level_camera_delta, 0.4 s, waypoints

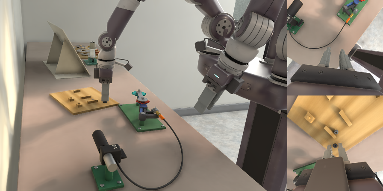R -125 385 1007, 0 100 0, -13 0 99, 23. L 180 256 657, -29 92 26, 67 0 75, 30. Base. Camera 419, 3 34 94, 100 -7 0

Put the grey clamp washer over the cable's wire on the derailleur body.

R500512500500500500500 L500500500 B500500500
